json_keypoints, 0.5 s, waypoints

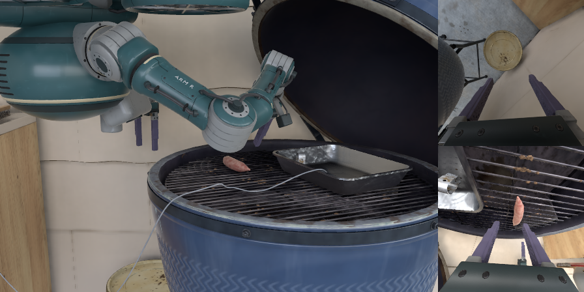R 352 -195 908, 18 56 -81, -96 29 -1, 52. L 362 259 826, 0 0 -100, 0 100 0, 80. Camera -412 -945 1142, 65 72 -22, 74 -67 0
{"right": {"points": [330.3, -262.0, 1005.3, 386.2, -205.4, 908.5, 317.7, -184.4, 907.8]}, "left": {"points": [362.1, 259.5, 946.2, 362.0, 309.5, 826.2, 362.0, 209.5, 826.2]}}

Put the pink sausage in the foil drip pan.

{"right": {"points": [311.2, -235.7, 985.1, 365.5, -177.5, 888.4, 296.7, -157.5, 888.3]}, "left": {"points": [361.9, 259.6, 946.2, 362.0, 309.6, 826.2, 361.9, 209.6, 826.2]}}
